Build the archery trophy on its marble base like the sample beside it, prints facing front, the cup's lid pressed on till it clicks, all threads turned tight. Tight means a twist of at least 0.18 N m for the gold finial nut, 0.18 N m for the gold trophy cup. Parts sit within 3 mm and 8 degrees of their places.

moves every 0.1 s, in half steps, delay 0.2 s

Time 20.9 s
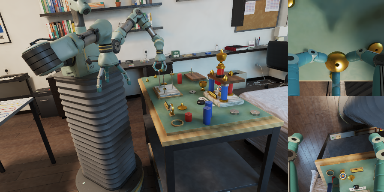C521 R453553442500600500556500583142t500418647i571541647m429541647e413511387 L527584610500600501560500420041t500531633i524486632m476486632e486468620

L476446368
L476446368e507466452
L476446370e505484476
L476446370e508504496
L476446370e519514501
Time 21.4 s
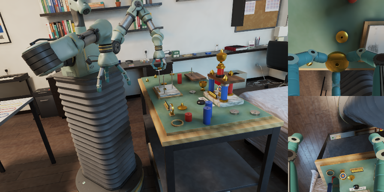C521 R453554442500600500556500583142t500418647i571541647m429541647e413511387 L523573582500600501560501420041t500531633i524486632m476486632e488458608

L477450372e529518490
L480456382e538516478
L483472402e541516470
L486498433e540518472
L490516462e535518479
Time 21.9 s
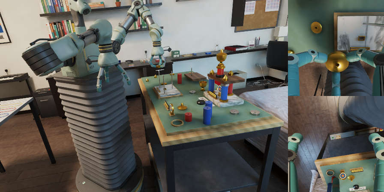C521 R453553442500600500556500583142t500418647i571541647m429541647e413511387 L518564556500600501560501420041t500531633i524486632m476486632e493460605

L494518487e524514487
Le513506494
Lt500495498i494504498m506504498
hold
hold
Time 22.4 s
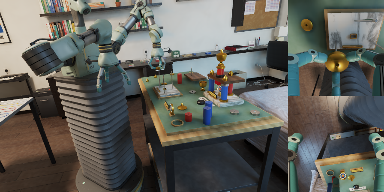C521 R453553442500600500556500583142t500418647i571541647m429541647e413510387 L518567552500600500560500420041t500531633i524487632m476486632e497462602

L498498499
L497500501
L499502502
L499504504
L499506504
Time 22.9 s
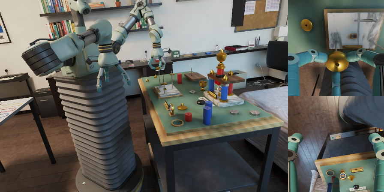C521 R453553442500600500556500583142t500418647i571541647m429541647e413510387 L518567552500600500560500420041t500531633i524487633m476487632e497463602

L497506503
L497508501
L497508501
L498508499
L497508501
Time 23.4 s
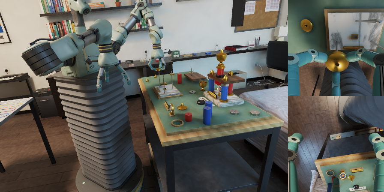C521 R453553442500600500556500583142t500418647i571541647m429541647e413510387 L518569552500600500560500420041t500531633i524487633m476487632e498464602

L496508500
L497510501
L498510499
L498506499
hold
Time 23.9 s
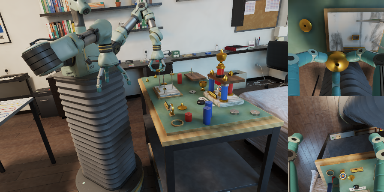C521 R453553442500600500556500583142t500418647i571541647m429541647e413510387 L518571552500600500560500420041t500531633i524487633m476487632e500465601

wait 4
L497498501
hold
hold
L497528501
L497556501
L497578501
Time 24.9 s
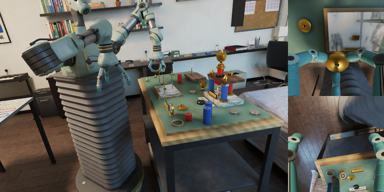C521 R453553442500600500556500583142t500418647i571541647m429541647e413510387 L518573552500600500560500420041t500531633i524487633m476487632e500465601

L500578500
L498564499
L497548501
L497532501
L497522501
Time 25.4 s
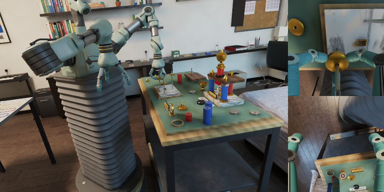C521 R453553442500600500556500583142t500418647i571541647m429541647e413510387 L518588552500600501560500420041t500531633i524487633m476487633e509474597

hold
hold
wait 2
L497498501t500497499i497502499m503502499
Lt500499500i499500500m501500500
Lt500502502i501499500m499499500
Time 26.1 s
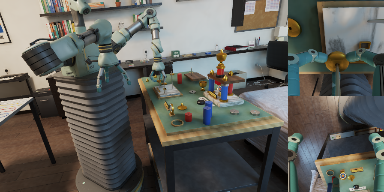C521 R453553442500600500556500583142t500418647i571541647m429541647e413510387 L518591553500600500560500420041t500531633i524487633m476487633e511477596

L497494501t500503503i502499500m498499500
L499480502t500504506i504498500m497498500
L501464509t500508508i509495508m491495508
L513464539t500513510i510494512m489494512
L526474574t500509507i510494511m490494511e457488559
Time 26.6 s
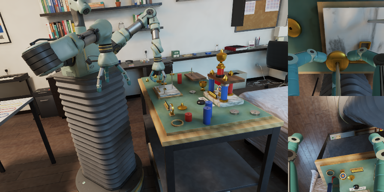C521 R453553442500600500556500583142t500418647i571541647m429541647e413510387 L518590553500600500560500420048t500535638i527485633m473485633e510475597

L538492606t500505504i507496507m493496507e453502574
L544502623t500502501e453510576
L549508629t500501500e456518573
L550510631e459518566
L550510631
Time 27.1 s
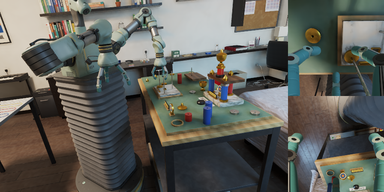C521 R453553442500600500556500583142t500418647i571541647m429541647e413511387 L525586570500600500560500420075t500546647i539477646m460478646e500475612

L548510631
L549508629
L549508629
L548508631
L548510631
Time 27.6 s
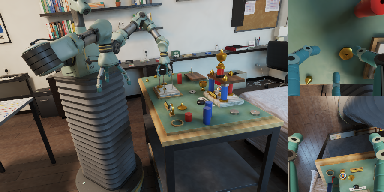C521 R453553442500600500556500583142t500418647i571541647m429541647e413511387 L536589597500600499560500420076t500546647i540477647m460477647e492480624

L548510631
L549510629
L549510629
L547508628
L544508618
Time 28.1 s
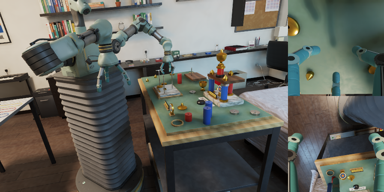C521 R453553442500600500556500583142t500418647i571541647m429541647e413511387 L547592625500600499560500420076t500546647i540477647m460477647e491491630

L538506606
L529504583
L521502565
L510500538
L502498518
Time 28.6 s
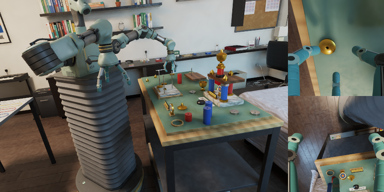C521 R453553442500600500556500583142t500418647i571541647m429541647e413511387 L556594647500600499560499420076t500546647i540477647m460477647e494505632

hold
hold
hold
hold
hold
L494496498
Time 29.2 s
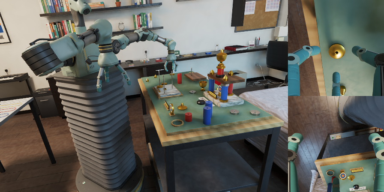C521 R453553442500600500556500583142t500418647i571541647m429541647e413511387 L557594651500600500560500420076t500546647i540477647m460477647e495507632

hold
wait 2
L494508500t500496497i496502497m504502497
L494524500t500495496i496502496m505502496
L494540500t500495495i495503494m505502495
L494546498t500494494i496502494m504502494
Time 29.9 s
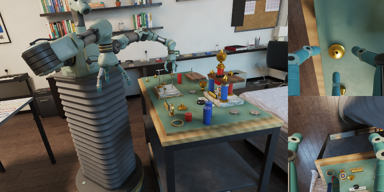C521 R453553442500600500556500583142t500418647i571541647m429541647e413511387 L557596651500600500560500420069t500543644i536479644m463479644e495508632

L496542499t500497499i497502499m503502499
L494536498t500494499i493504499m507504498
L496524500t500499500i499500500m501500500
L494514500t500498500i496502498m503502498
L494506498t500497499i495503497m505503497
